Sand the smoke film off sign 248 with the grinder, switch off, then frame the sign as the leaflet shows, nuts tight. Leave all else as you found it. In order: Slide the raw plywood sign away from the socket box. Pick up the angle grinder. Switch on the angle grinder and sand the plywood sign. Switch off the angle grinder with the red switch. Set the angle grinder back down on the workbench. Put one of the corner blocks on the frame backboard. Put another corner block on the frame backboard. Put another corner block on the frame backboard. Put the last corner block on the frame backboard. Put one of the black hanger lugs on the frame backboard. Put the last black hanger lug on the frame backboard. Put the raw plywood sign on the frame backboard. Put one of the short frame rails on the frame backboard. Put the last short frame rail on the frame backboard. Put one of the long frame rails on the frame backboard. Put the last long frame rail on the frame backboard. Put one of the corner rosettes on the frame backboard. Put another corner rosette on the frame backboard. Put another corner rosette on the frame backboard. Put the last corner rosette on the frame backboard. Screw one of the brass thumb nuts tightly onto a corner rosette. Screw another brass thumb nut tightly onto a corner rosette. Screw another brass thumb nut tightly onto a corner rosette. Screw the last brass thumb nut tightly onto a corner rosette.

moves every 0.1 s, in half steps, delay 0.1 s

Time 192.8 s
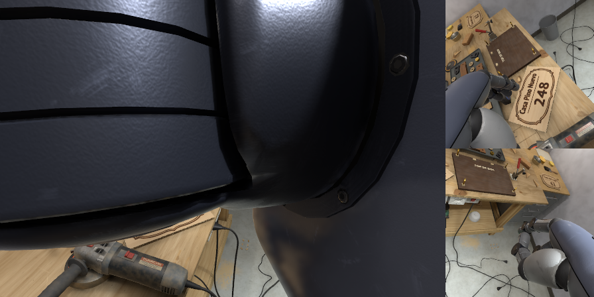C526 R607542395499600500444499583000t533578594i529609622m505540564r490538559l478537554e675482317 L442558357513599492467497406096t515512623i521394624m504394625r487393622l472397603e407509261

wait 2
B500500498
B500500488
B500500472
R503500499500502500500 B500500457
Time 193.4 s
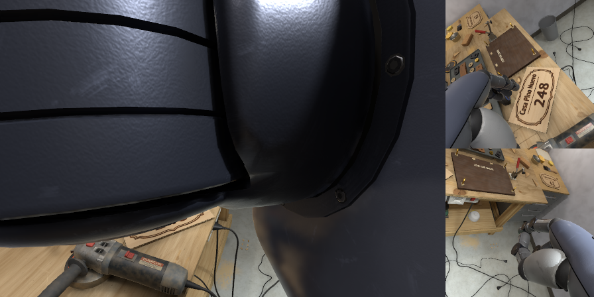C526 R608542394499600500445499584000t533578594i529609622m505540564r490538559l478537554e675482315 L443558358513599492466497406096t515512623i521394624m504394625r487393622l472397603e407509263

L506498502 B500500445
R506500500500500500500 L506498502 B500500437
R504500499 B500500433
B500500433
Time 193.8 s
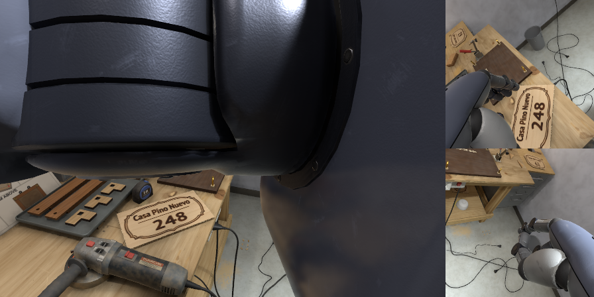C526 R627542383500600500460499592000t533578594i529609622m505540564r490538559l478537554e680482294 L458558374512599490451497413096t515512623i521394624m504394625r487393622l472397603e407509286

B500500437
L498500499 B500500444
B500500455
B500500470
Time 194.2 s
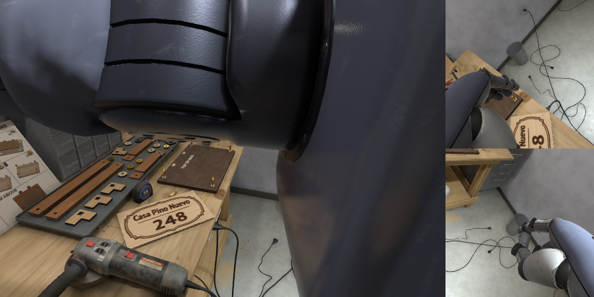C526 R647542365500600501479499598000t533578594i529609622m505540564r490538559l478537554e681482268 L480558389510599488435497424096t515512623i521394624m504394625r487393622l472397603e412509313

R497500501 L498500499 B500500486
R495498502 L494500498 B502500497
B507500501
B514500501
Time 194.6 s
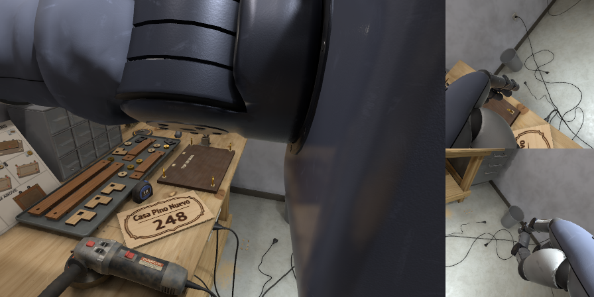C526 R652542360500600501484499599000t533578594i529609622m505540564r490538559l478537554e681482261 L486558393509599488431497428096t515512623i521394624m504394625r487393622l472397603e414509321

B521500501
B528500501
B534500501
B540500500
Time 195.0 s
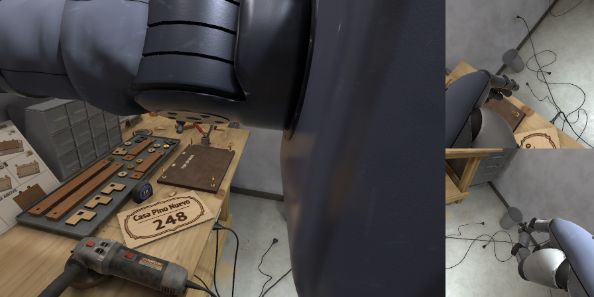C526 R652542368500600501484499599000t533578594i529609622m505540564r490538559l478537554e682482270 L487558401509599488431497428096t515512623i521394624m504394625r487393622l472397603e415509329

B545500500
B550500500
B554500501
B559500501
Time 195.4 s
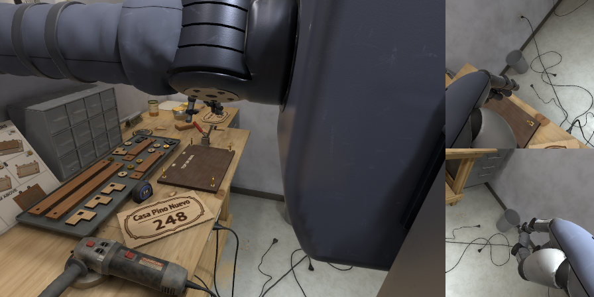C526 R655542388500600501484499599000t533578594i529609622m505540564r490538559l478537554e685482289 L490558421509599488431497428096t515512623i521394624m504394625r487393622l472397603e418509349

B562500500
B565500500
B568500500
B570500500
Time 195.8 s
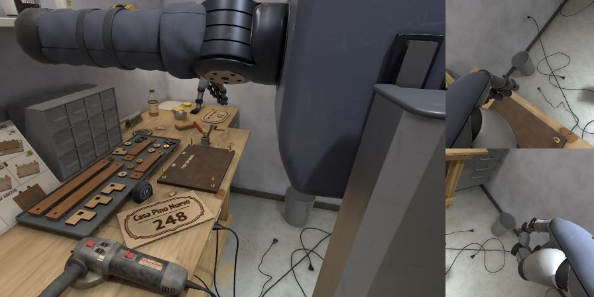C526 R660542416500600501484499599000t533578594i529609622m505540564r490538559l478537554e689482316 L494558448509599488431497427096t515512623i521394624m504394625r487393622l472397603e422509375

B570500500
B570500501
B571500501
B570500500
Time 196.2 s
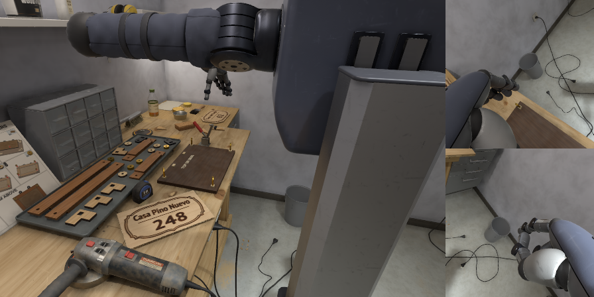C526 R664542447500600501484499599000t533578594i529609622m505540564r490538559l478537554e694482348 L499558479509599488431497427096t515512623i521394624m504394625r487393622l472397603e427509406

B568500500
L500500500 B566500500
B563500500
B559500500
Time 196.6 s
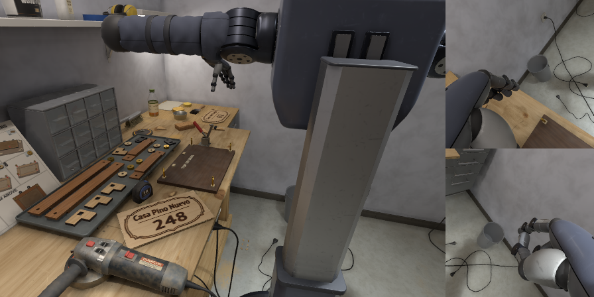C526 R669542481500600500484499599000t533578594i529609622m505540564r490538559l478537554e700482385 L504558513509599488431497427096t515512623i521394624m504394625r487393622l472397603e433509444

B556500500
B551500500
B546500501
B541500501
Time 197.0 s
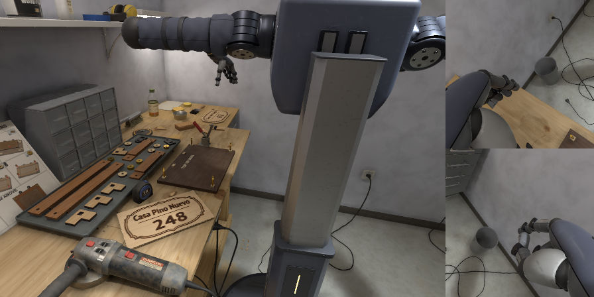C526 R672542502500600500484500599000t533578594i529609622m505540564r490538559l478537554e702482403 L507558535509599487431497427096t515512623i521394624m504394625r487393622l472397603e435509462

B535500500
B529500500
B523500500
B516500500
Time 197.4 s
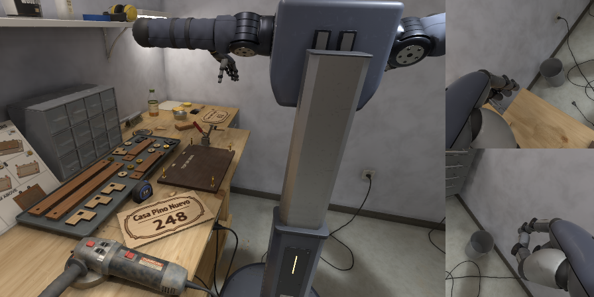C526 R675542519500600500484500599000t533578594i529609622m505540564r490538559l478537554e705482419 L509558551509599487431497427096t515512623i521394624m504394625r487393622l472397603e438509477

B509500500
B503500501
B500500509
B500500522
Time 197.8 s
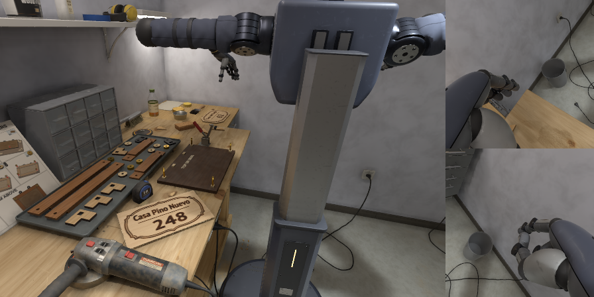C526 R675542523500600500484500599000t533578594i529609622m505540564r490538559l478537554e705482424 L510558555509599487432497427096t515512623i521394624m504394625r487393622l472397603e438509482

R498500499 B500500536
L497502503 B500500548
R496500505 L495502502500498500500 B500500557
B500500565
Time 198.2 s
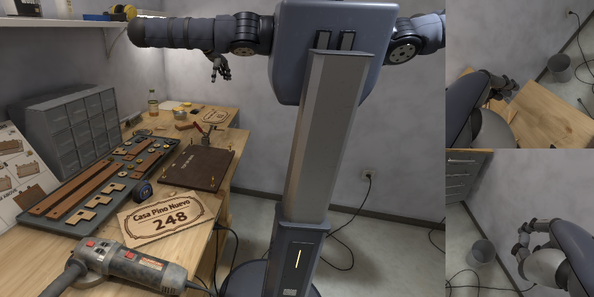C526 R666542533500600501474499596000t533578594i529609622m505540564r490538559l478537554e706482437 L498558548510599489439497421096t515512623i521394624m504394625r487393622l472397603e434509468

R498500499 B500500570
R499500497 B500500573
B500500572
B500500569
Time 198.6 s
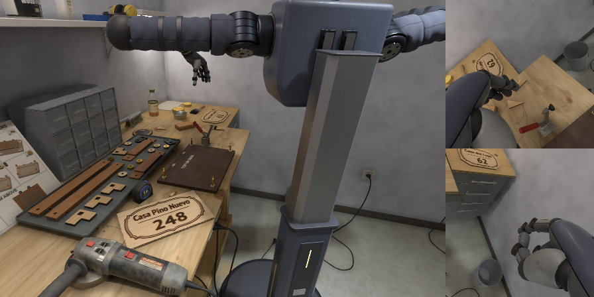C526 R640542553500600500451499587000t533578594i529609622m505540564r490538559l478537554e701483474 L473558527512599492461497408096t515512623i521394624m504394625r487393622l472397603e431509430

B500500563
B500500555
B500500544
B500500532
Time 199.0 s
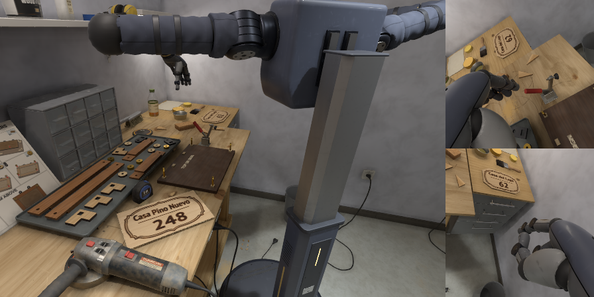C526 R619542563500600500437500578000t533578594i529609622m505540564r490538559l478537554e695483492 L459558509514599494477497403096t515512623i521394624m504394625r487393622l472397603e433509410

R504500499 B500500519
R504500499 L503498503
L503500503500502500500
R502500501
